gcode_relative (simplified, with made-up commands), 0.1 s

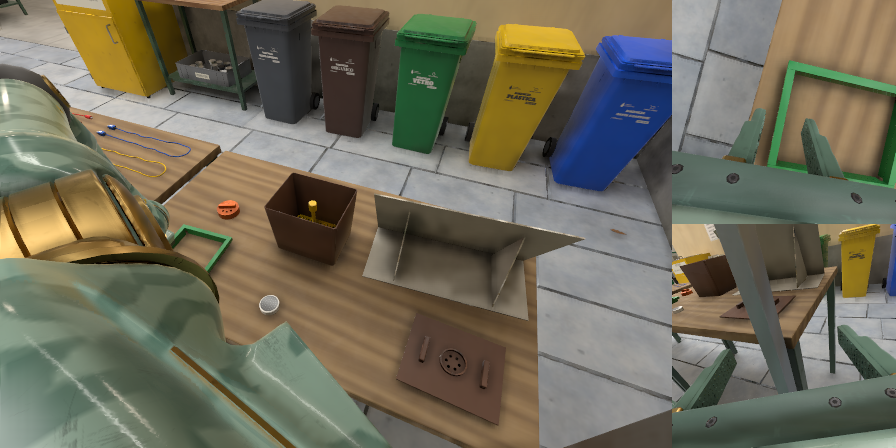R 305 -256 92, 60 79 -15, 80 -60 2, 110. L 45 694 95, -20 34 -92, 87 50 0, 40. Base. Head 48 47. Camera 76 60 739, 46 51 -73, 75 -66 0

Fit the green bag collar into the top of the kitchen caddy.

T2 G91 G1 X0.1 Y0.2 Z-19.1
